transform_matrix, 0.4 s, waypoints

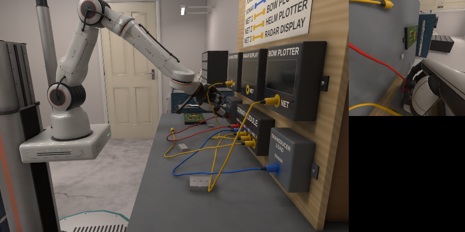R 729 -9 939, 83 -11 -55, 5 99 -12, 2, tips 24 49 154, 29 82 158, 9 64 89, -14 60 80, -31 59 72. Base. Camera 448 -959 1175, 5 97 -23, 100 -5 -1
matrix: -0.561 0.055 0.826 0.729 -0.066 0.992 -0.111 -0.009 -0.825 -0.117 -0.553 0.939; gripper: 0.002; thumb: 0.024 0.049 0.154; index: 0.029 0.082 0.158; middle: 0.009 0.064 0.089; ring: -0.014 0.060 0.080; little: -0.031 0.059 0.072
base: 0.000 0.000 0.000

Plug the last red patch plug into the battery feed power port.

matrix: -0.567 0.054 0.822 0.723 -0.064 0.992 -0.110 -0.009 -0.821 -0.115 -0.559 0.945; gripper: 0.013; thumb: 0.024 0.040 0.154; index: 0.029 0.094 0.157; middle: 0.009 0.063 0.095; ring: -0.014 0.060 0.084; little: -0.030 0.057 0.076
